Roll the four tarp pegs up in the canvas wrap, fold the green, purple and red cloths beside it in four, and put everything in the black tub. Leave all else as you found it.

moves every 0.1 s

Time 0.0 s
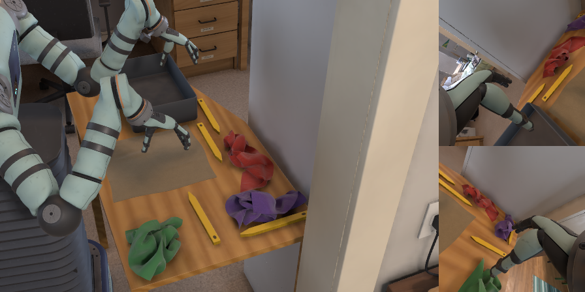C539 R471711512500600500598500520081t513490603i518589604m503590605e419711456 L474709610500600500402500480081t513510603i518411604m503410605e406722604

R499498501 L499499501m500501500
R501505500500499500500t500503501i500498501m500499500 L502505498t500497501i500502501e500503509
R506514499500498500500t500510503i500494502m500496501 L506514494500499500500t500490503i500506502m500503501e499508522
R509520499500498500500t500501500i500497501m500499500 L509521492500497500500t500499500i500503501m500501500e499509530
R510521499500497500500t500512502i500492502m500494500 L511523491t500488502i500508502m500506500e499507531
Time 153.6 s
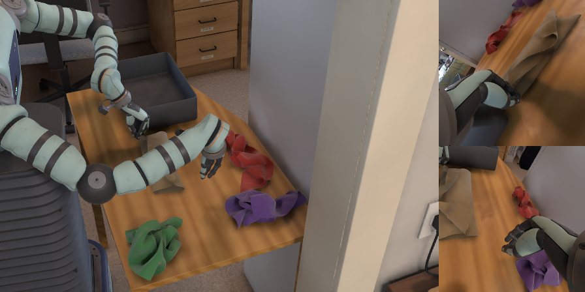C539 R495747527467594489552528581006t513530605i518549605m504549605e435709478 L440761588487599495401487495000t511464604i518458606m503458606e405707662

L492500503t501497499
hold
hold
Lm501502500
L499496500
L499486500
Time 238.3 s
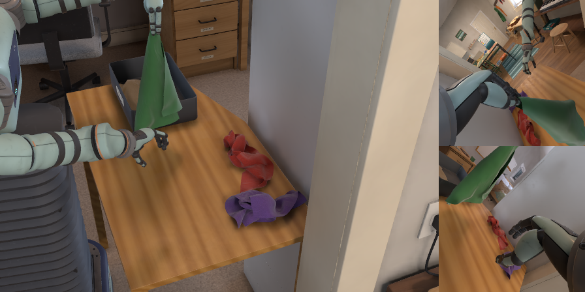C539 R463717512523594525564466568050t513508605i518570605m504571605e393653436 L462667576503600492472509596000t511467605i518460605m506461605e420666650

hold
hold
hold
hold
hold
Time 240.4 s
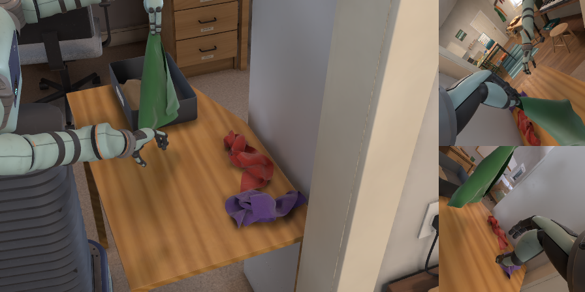C539 R463717512523594525565466568050t513508605i518570605m504571605e393653436 L462667576503600492472509596000t511467605i518460605m506461605e420666650

R500501509501500503500
R502503516503499504500
R502506523505499506500
R502507529507500509500e527521506
R500507534509500512500e527530505
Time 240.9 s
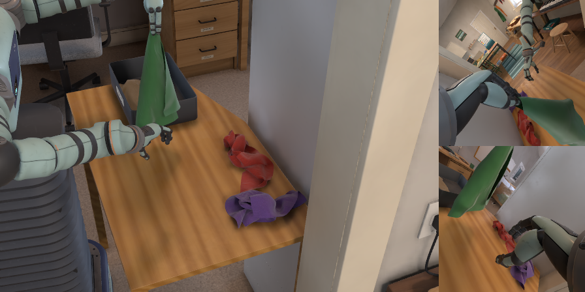C539 R464721524511594534568468566050t513508605i518570605m504571605e403659438 L463667576503600492472509596000t511467605i518460605m506461605e420666650

R499506536513502514500e525541504
R499502535517504516500e519548505
R499499529520507517500e509554503
R502496520522509518500e499558502
R506493508522512518500e489559502
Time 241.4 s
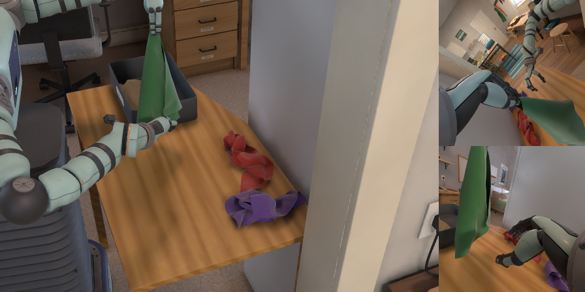C539 R464721539489579561582473550050t513508605i518570605m504571605e410685439 L462667576503600492472509596000t511467605i518460605m506461605e420666650

R508492495522514518500e480556502
R509494483521514516500e473550501
R510496476518514514500e471542502
R508498474515513511500e473533503
R505499477511511508500e477523502
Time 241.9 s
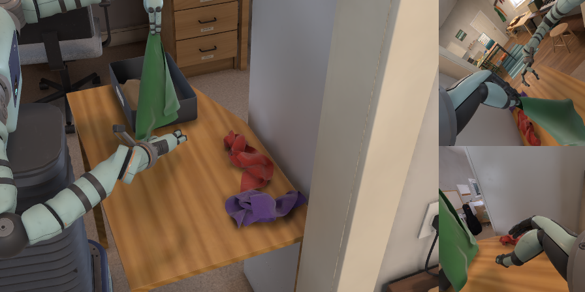C539 R469719529491546588598489516050t513508605i518570605m504571605e396709440 L462667576503600492472509596000t511467605i518460605m506461605e420666650

R502499484507507505500e486514502
R501498493503503502500e494507502
hold
hold
hold
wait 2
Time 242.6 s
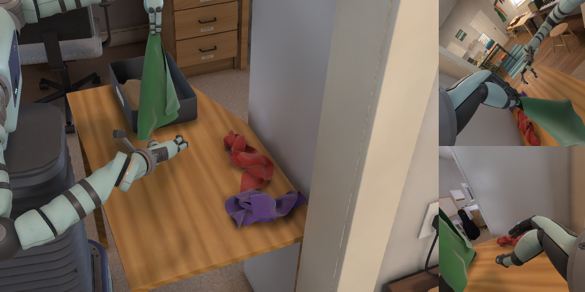C539 R470718526493542591599491512050t513508605i518570605m504571605e391712440 L462667576503600492472509596000t511467605i518460605m506461605e420666650

R499499503500500500500t500501500m500499500
R499500511503502501500t500503500i500498500
R499502521505504502500t500508500i500495500m500497500
R499503525506504503500t500501500i500499500m500499500
R498502526507504502500t500507499i500495499m500496499
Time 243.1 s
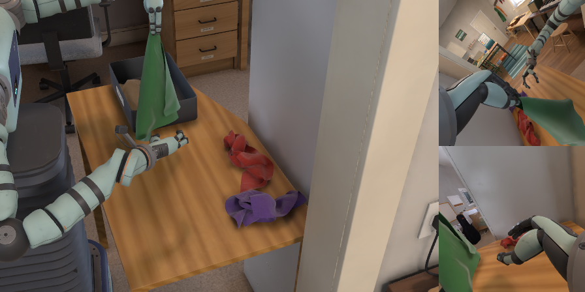C539 R471720535496535594600494506043t513512605i518567605m504569605e394716443 L462667576503600492472509596000t511467605i518460605m506461605e420666650

R498502526507504502500t500501500i500498500m500498500
R499502525507504502500t500503500i500497500
R499502525506505502500t500509499i500493500m500496500
R499502526506505503500t500502500i500497500m500495500
R498503526507504503500t500504500i500497500m500498500
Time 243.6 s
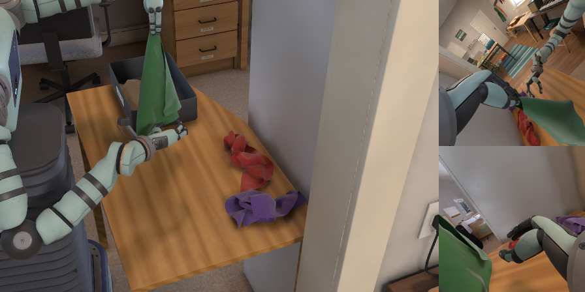C539 R471722549503522597600499497030t513519604i518561605m504563605e393733458 L462667576503600492472509596000t511467605i518460605m506461605e420666650

R498503524507504502500t499498500i500501500m500498500
R499501515
hold
hold
hold
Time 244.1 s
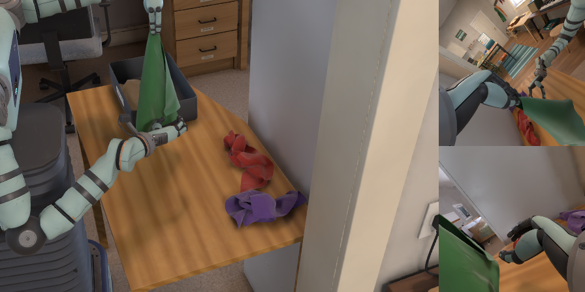C539 R471722554505517598600500494032t512518604i518562605m504562605e392740467 L462667576503600492472509596000t511467605i518460605m506461605e420666650

hold
hold
hold
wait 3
R495499507
R491500514
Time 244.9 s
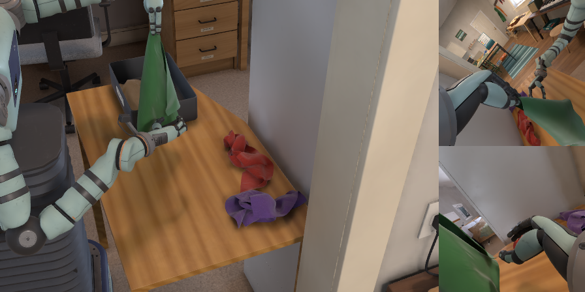C539 R470722556505517598600500495032t512517604i518562605m504562605e391741468 L462667576503600492472509596000t511467605i518460605m506461605e420666650

R491501517
R493500516
R494500515
R495500514
R498500513m500499500
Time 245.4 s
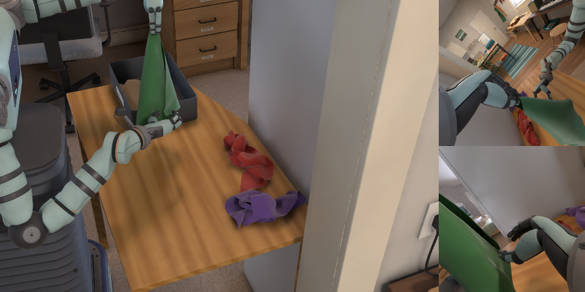C539 R467723564505517598600500495032t512517604i518562605m504562605e390745477 L462667576503600492472509596000t511467605i518460605m506461605e420666650

R501500513m499500500
R503500513t501504500i500497500m500499500
R505500512t500501500i500499500m500499500
R505500509t500503500i500498500m500498500
R503499506t500499500i500501500m500499500
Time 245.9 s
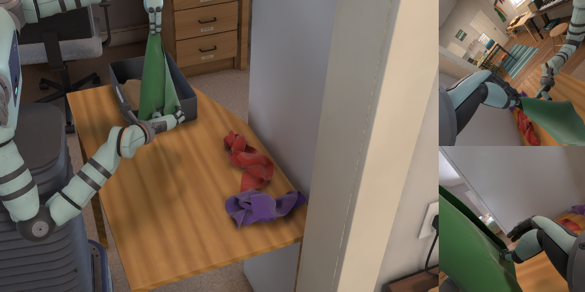C539 R469724570505518598600500495028t513519604i518560605m504560605e392747483 L462667576503600492472509595000t511467605i518460605m506461605e420666650

R501498503
Ri500501500m500501500
hold
Rt500502500i500497500m500498500
Ri500498500m500499500
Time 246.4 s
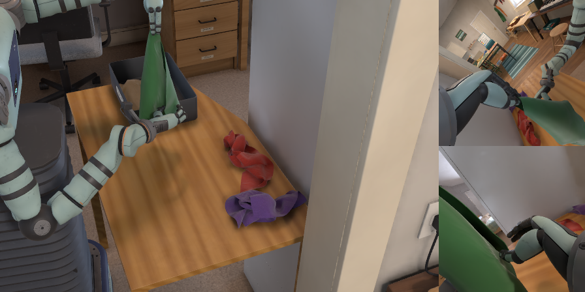C539 R470724571505518598600500495029t513519604i518560605m503560605e393747484 L462667576503600492472509595000t511467605i518460605m506461605e420666650

R499499501t501509499i500494499m500497499
Rt500500501i500499500m500499500
Rt500506499i500495499m500497500
Rt499499501i500499501m500499501
Rt500501500i499500500
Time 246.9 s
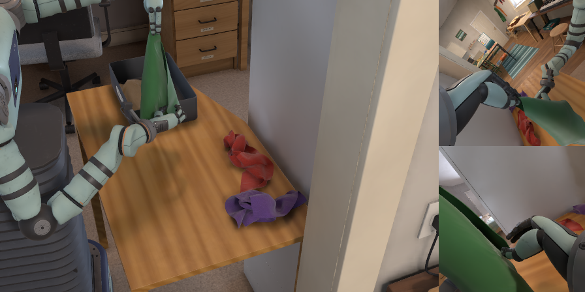C539 R470724571505518598600500495019t513524604i518555605m504557605e393747484 L462667576503600492472509595000t511467605i518460605m506461605e420666650

Rt501507498i500496499m500498499
Rt500501500i500498500m500499500
Rt500506499i500496499m500497499
Rt499498501i500501501m500499500
Ri500501500
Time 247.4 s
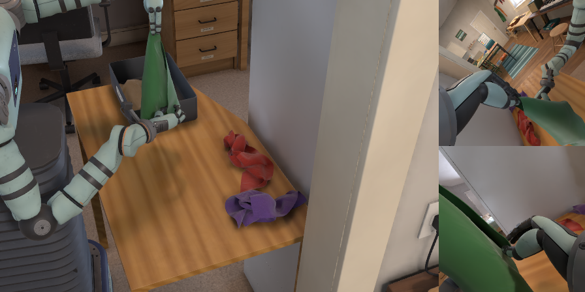C539 R470724571505518598600500495013t513528604i518552605m504555605e393747484 L462667576503600492472509595000t511467605i518460605m506461605e420666650

Rt501506498i500496499m500498499
Rt500500501i500499500m500499500
Rt500501500
Rt500507498i500496499m500498500
Rt500499500i500501500m500500501
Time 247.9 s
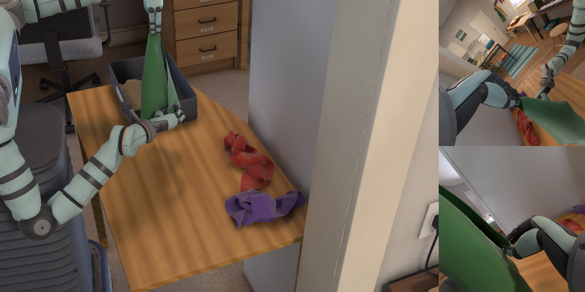C539 R470724571505518598600500495009t513530604i518551605m504554605e393747484 L462667576503600492472509595000t511467605i518460605m506461605e420666650

Rt500504499i500498499m500499500
Rt500497501i500501501
Rt500499500i500501500
Rt501506498i500496499m500497499
Rt502515494i499491496m500494498
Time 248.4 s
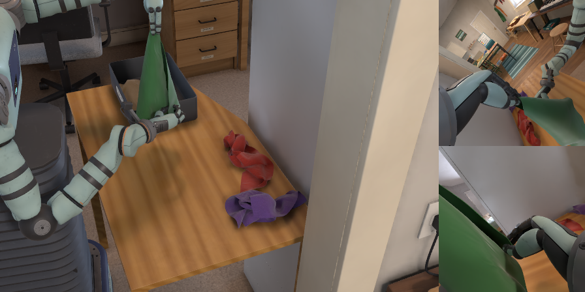C539 R470724571505518598600500495006t513532603i518550604m504552605e393747484 L462667576503600492472509595000t511467605i518460605m506461605e420666650

Rt502516494i499490497
Rt499492503i500505502m500501502
Rt500496502i500502501m500502502
Rt500504499i500496499m500498500
Rt500496501i501500501m500499500
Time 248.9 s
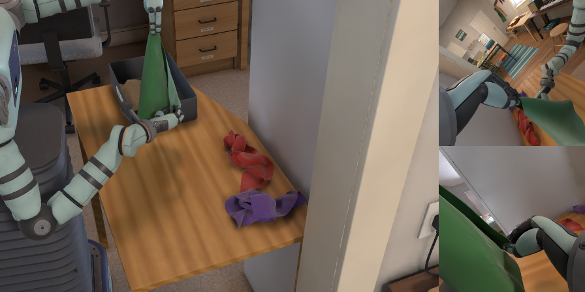C539 R470724571505518598600500495002t513534603i517548604m504549605e393747484 L462667576503600492472509595000t511467605i518460605m506461605e420666650

Rt499497501i501500501m500498500
Rt500499500
Rt501509497i499495498m500497499
Rt502515495i499491496m500496498
Rt499497501i500499500m500499500
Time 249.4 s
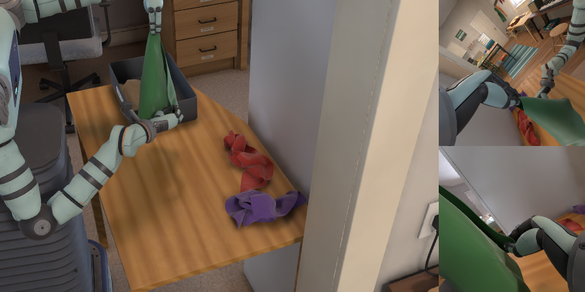C539 R470724571505518598600500495000t513536603i517547605m504546604e393747484 L462667576503600492472509595000t511467605i518460605m506461605e420666650

Rt499494502i500502501m500497501
hold
Rm500496500
Rm500495500
Rm500495500
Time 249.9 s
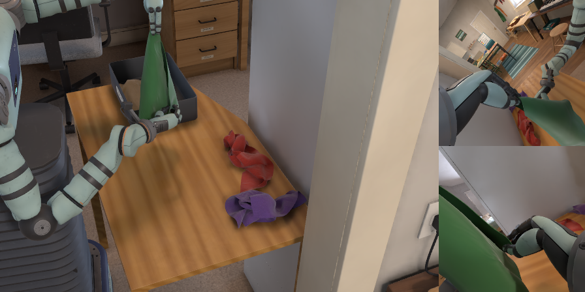C539 R470724571505518598600500495002t512530605i517549606m503542605e393747484 L462667576503600492472509595000t511467605i518460605m506461605e420666650

Rt501504499i500497499m500500499
Rt501513496i500492497m500498498
Rt502520492i499487495m501496496
Rt502520491i499488495m501493496
Rt502518492
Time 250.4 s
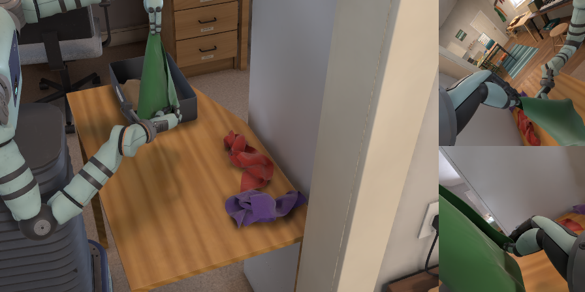C539 R470724571505518598600500495000t513534604i517545604m504542605e393747484 L462667576503600492472509595000t511467605i518460605m506461605e420666650

hold
hold
hold
hold
hold
